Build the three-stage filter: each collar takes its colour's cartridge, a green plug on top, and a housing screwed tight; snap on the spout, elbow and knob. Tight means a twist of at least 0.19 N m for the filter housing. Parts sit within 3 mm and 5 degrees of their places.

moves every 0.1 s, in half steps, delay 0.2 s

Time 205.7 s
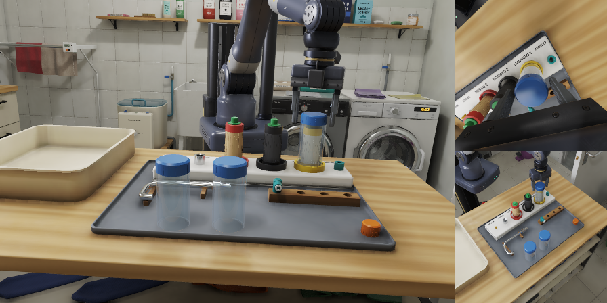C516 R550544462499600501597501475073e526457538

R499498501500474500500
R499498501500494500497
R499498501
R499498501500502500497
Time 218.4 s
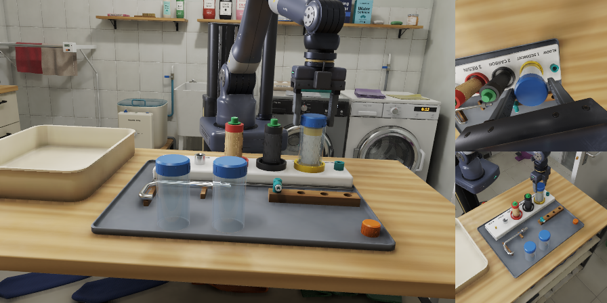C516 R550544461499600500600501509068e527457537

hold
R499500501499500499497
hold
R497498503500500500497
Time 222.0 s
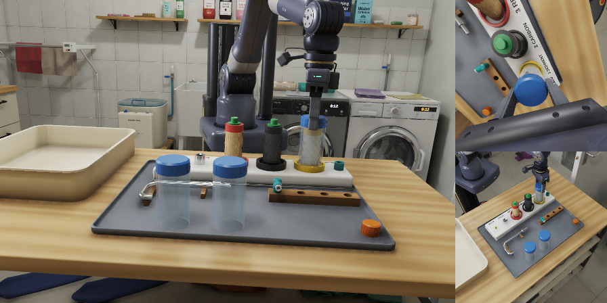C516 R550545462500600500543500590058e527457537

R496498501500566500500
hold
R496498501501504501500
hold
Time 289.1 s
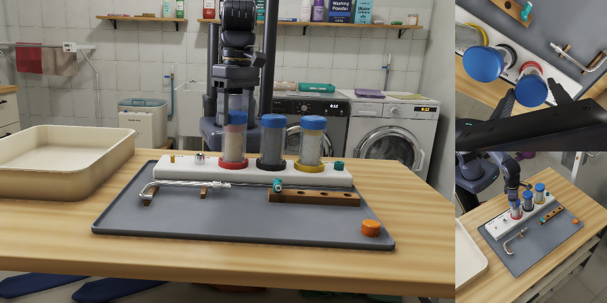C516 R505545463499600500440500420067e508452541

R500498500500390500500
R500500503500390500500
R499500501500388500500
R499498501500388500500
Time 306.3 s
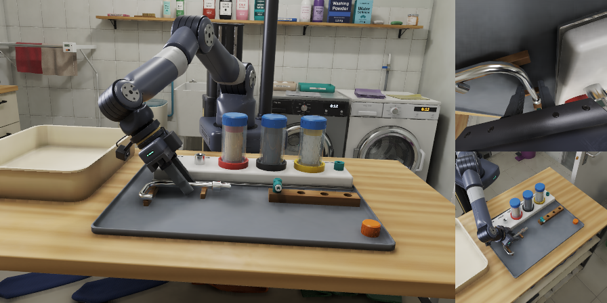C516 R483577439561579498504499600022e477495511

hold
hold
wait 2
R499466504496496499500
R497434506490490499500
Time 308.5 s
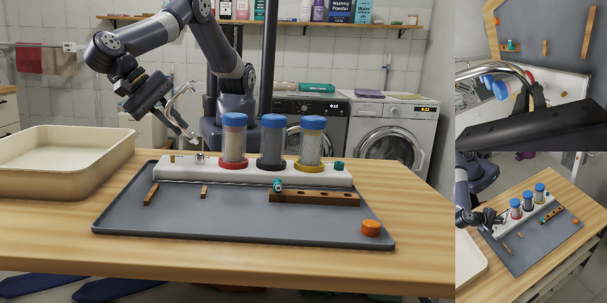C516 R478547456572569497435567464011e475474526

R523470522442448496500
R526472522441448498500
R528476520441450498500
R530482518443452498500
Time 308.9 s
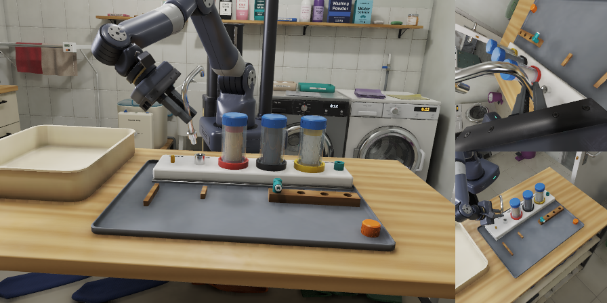C516 R482541460575566497457546423011e476469530

R520500514452460498500
R510516507463470498500
R503516503479484499500
R501504501
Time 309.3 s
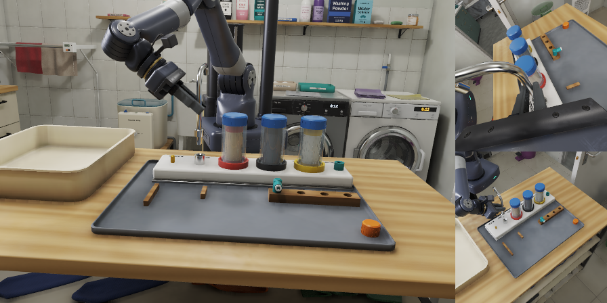C516 R488539464578562498492506401011e478466532

hold
hold
R500510503
R501520504
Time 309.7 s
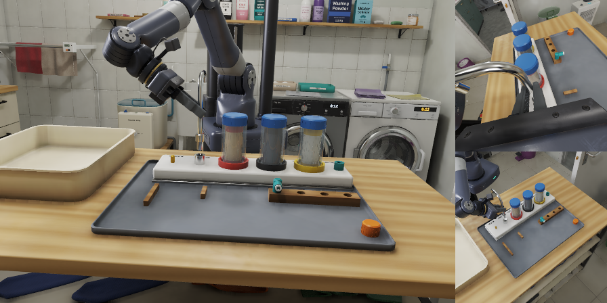C516 R488541464579562497496500400011e478466532

R503524503500498500500
R501524501
R501524501
R500524503
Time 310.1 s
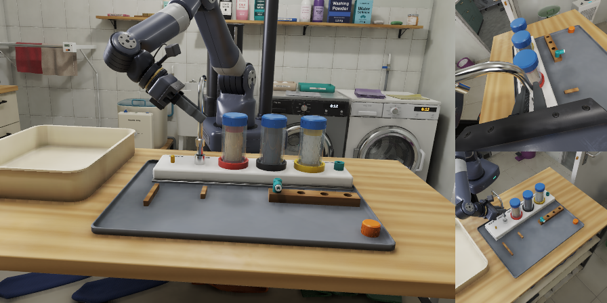C516 R488545464579562498497500400011e478468530

R501522501499502501500
R504520501
R507522501500500503500
R508528500501500504500
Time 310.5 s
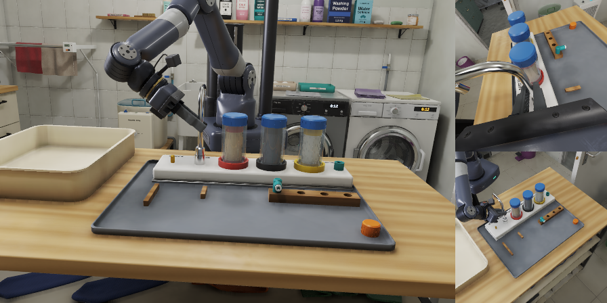C516 R488549464578562497497500400011e477469529

R510528501
hold
hold
R504512501501500501500
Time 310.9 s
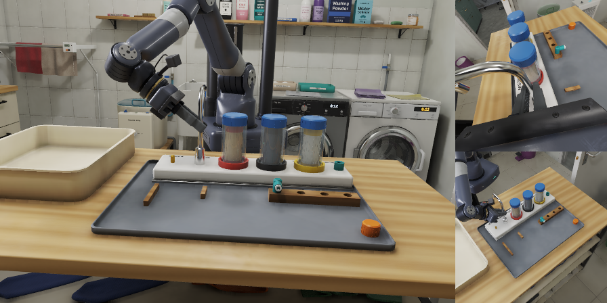C516 R488549464578562497496499400011e477469529

R500498503
R500494503
R500494503500498500500
hold
hold
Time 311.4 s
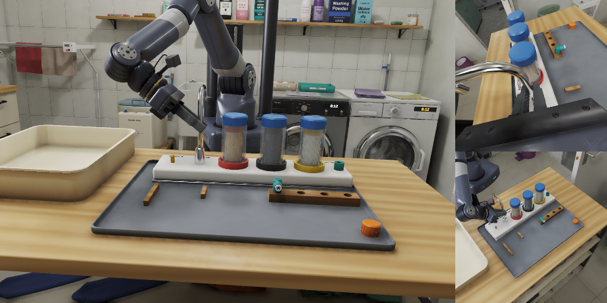C516 R488549464578562497496500400011e477469530

R500494503500500500516
hold
hold
hold
hold
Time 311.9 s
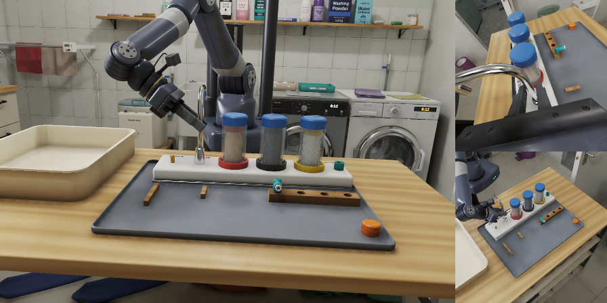C516 R488548464578562497496500400027e477469530

hold
hold
R501500501
hold
R503500503
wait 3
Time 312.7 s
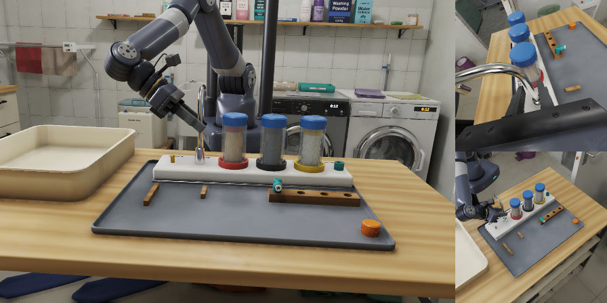C516 R488549464578562497496500400027e477469530

R470476502
R445458496500500503505
R443470472502500516500
R464494445502500530505
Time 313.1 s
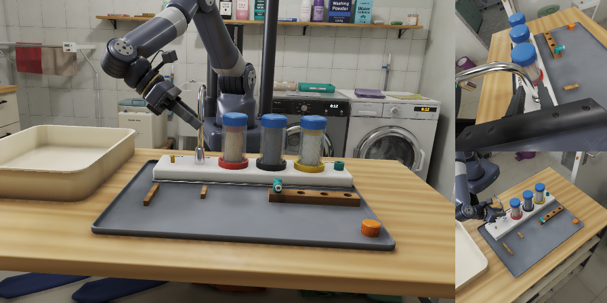C516 R482544464578563497496500400031e475469531

R504514433503500537500
R538524436503500537504
R559530446502500538500
R567530454502502538504
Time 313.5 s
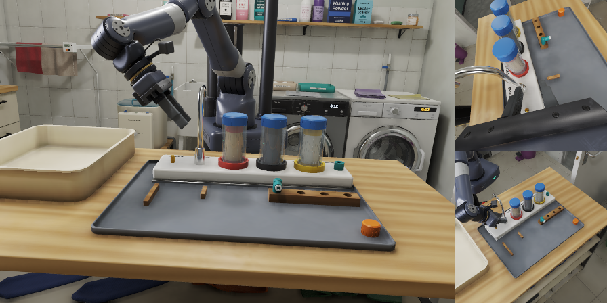C516 R481546451561580499497501400040e480473525

R570526463502502538500
R573526465502500538504
R573526471500500537500
R575526472502502535504
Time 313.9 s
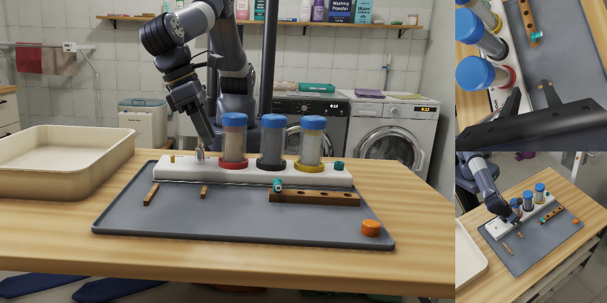C516 R497552442535594500496501400048e494472521

R575524475503502537500
R575524475502502538500
R575522478502500538500
R572522478502500535500
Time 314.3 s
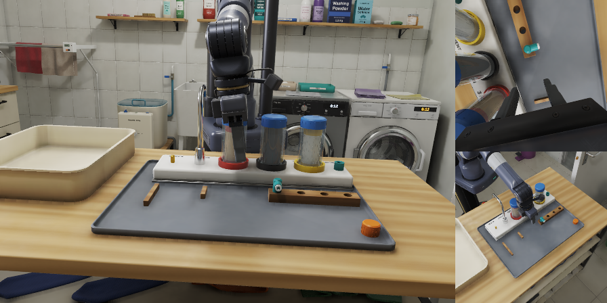C516 R513558436508600501495501400052e509475516

R563520481500502531500
R549514487500502525503
R527506493500500514500
hold
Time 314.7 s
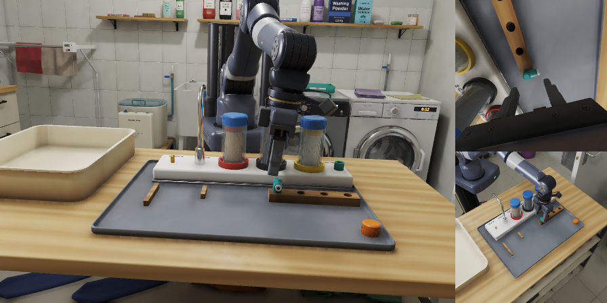C516 R527562431484599501494500400052e523483512

hold
hold
R500498503
hold
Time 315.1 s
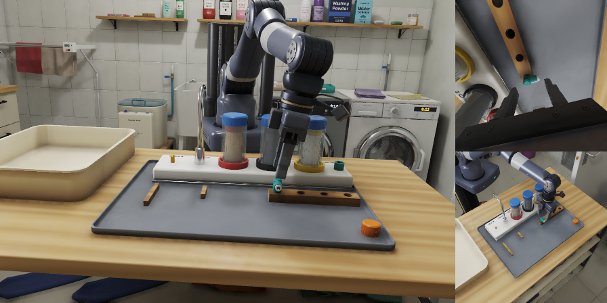C516 R528563431482598501494500400055e524485511

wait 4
R496498501
hold
hold
hold
R500516500
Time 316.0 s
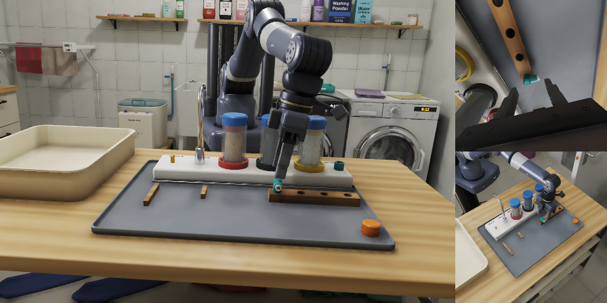C516 R528563431482598501494500400055e524485511

R499534499500502500500
R497540500
R499534501
R499520501
hold
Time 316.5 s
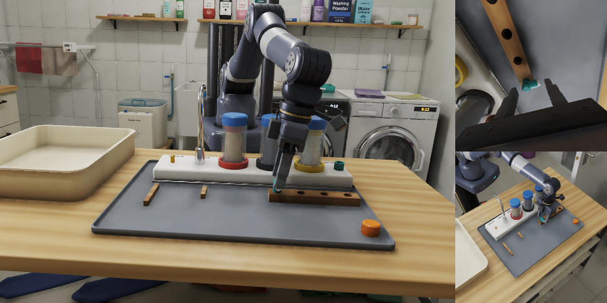C516 R528570431482598502493501400055e524488510

hold
R500498503500500500460
R500498503500500500460
R499498501500500500460
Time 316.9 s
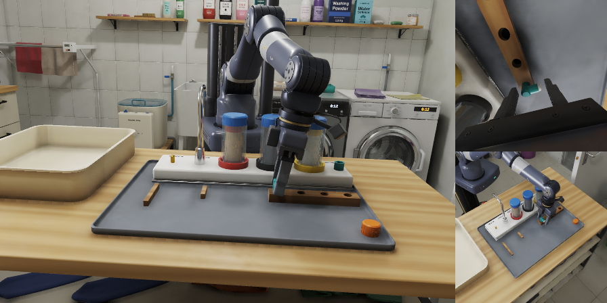C516 R528571431482598502493500400055e524488509

R499498501500500500460
R499498501500500500490
R499498501500500500490
R499498501500500500490
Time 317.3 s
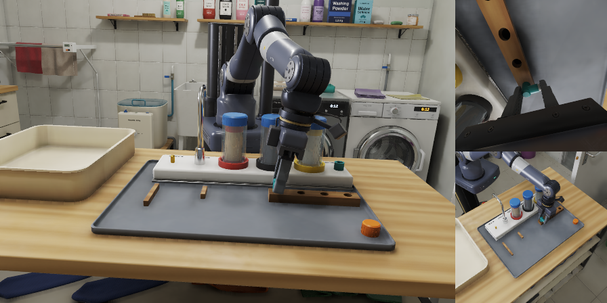C516 R528571431482598502493501400036e524488509

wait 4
R500466503
R504434504
R524422504
R550432504500498500500
R574456511
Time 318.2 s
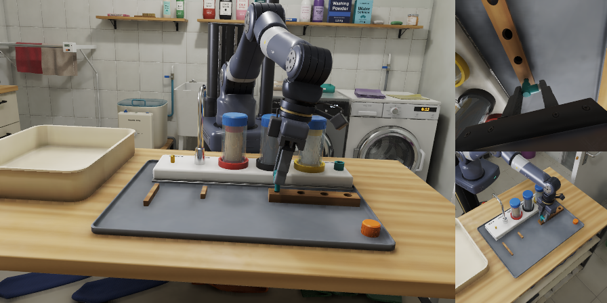C516 R529562431482598502493500400036e525485511

R586478518500498500500
R591488530
R584488543499498499500
R576486557
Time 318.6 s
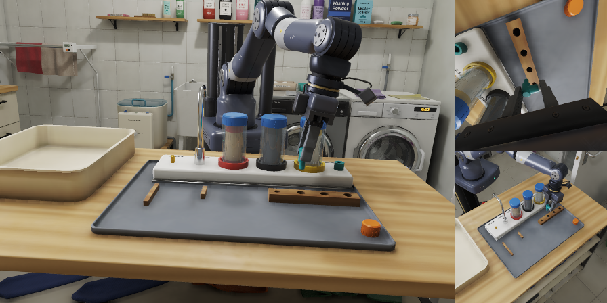C516 R545554434482598501494500400036e534484514

R567488569501498499500
R557490576
R549494579500498500500
R533508563500498500500
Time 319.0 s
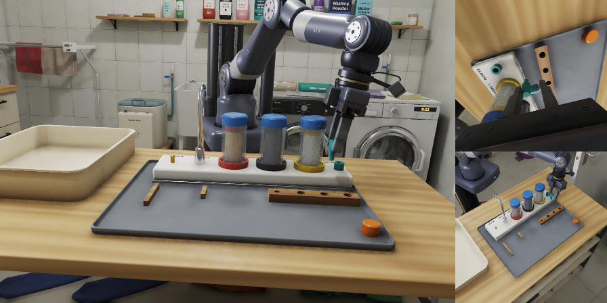C516 R559552444482598501496500400036e538477521

R517524542
R506520520
hold
R499498501
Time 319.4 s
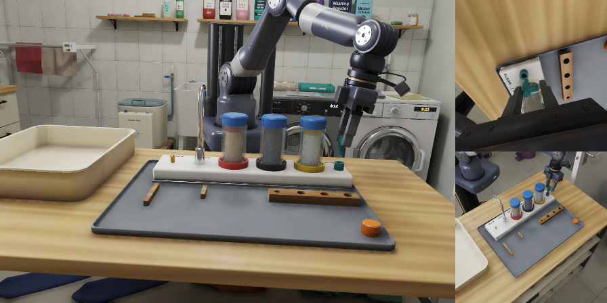C516 R568555458482598501497500400036e541469529

hold
R497502503
R497514503
R496526501
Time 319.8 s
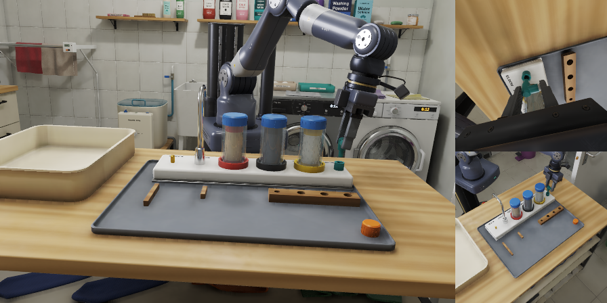C516 R568556459482598501497500400036e541469529

R497530500
R499530501
R497528503499500499500
R496524501
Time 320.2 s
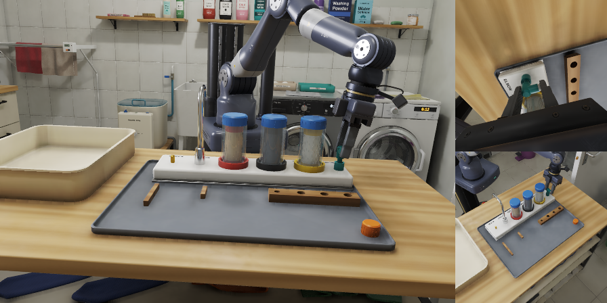C516 R568562459482598501497500400036e542471527

R496528501499500499500
R496536501497500500500
R496538501
hold
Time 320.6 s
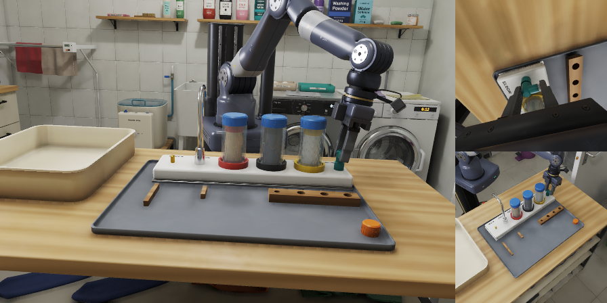C516 R568563459483598499497499400036e542471527

hold
R497514503503500500500
R499498504
R499494504504502501500
hold
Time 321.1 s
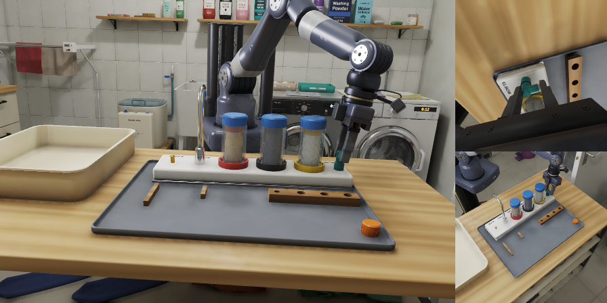C516 R568563458483598499497498400036e542471528

R497492503503500500500
hold
hold
R499492504503500500512
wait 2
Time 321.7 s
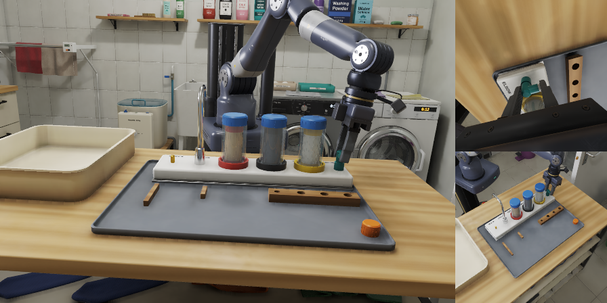C516 R568563459482598499497499400036e542471528

hold
hold
hold
hold
R497502500
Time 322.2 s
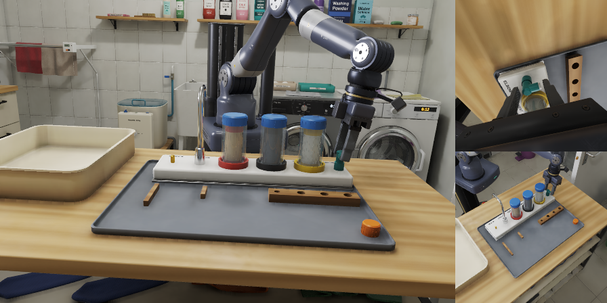C516 R568562459482598500497500400048e542471528

hold
hold
hold
R497464500
R499434493497502497500
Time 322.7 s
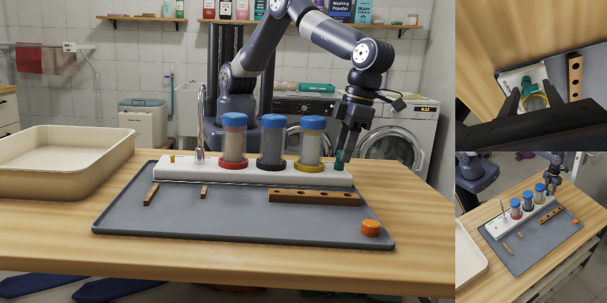C516 R568562459482598501497500400048e542471528

R497440463489512489500
R494468429480524478500
R492500408474532469500
R492522402471534464500
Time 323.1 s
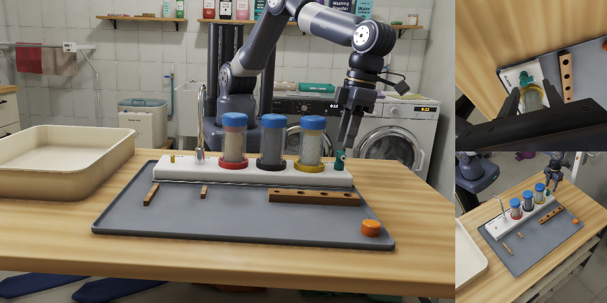C516 R567552453488599496491495401048e539469528

R493532401473534462500
R492532400474536458500
R495532400477534455500
R493530401480532455500
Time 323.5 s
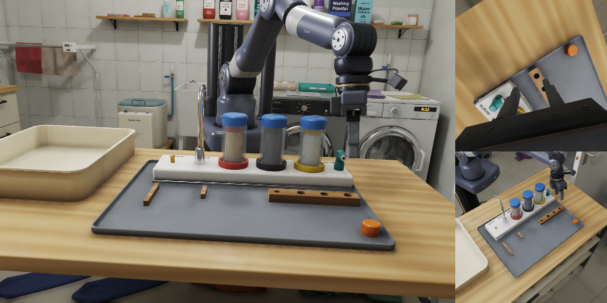C516 R567556434508598480467484407048e534473522

R493528401481532454500
R492526405483530452500
R494524418487526456500
R494518435491520463500
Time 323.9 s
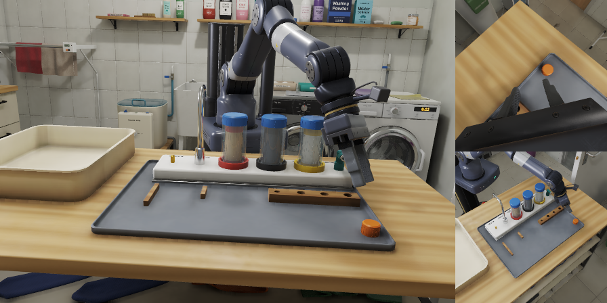C516 R566563410535585459437489423048e527487511

R497508463496510479500
hold
R500498500
hold
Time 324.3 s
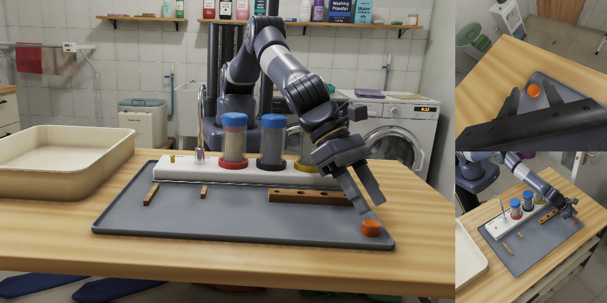C516 R565567398546574451427500431048e525495506

R500502503
R500514503
R501528504499502499500
R500536503
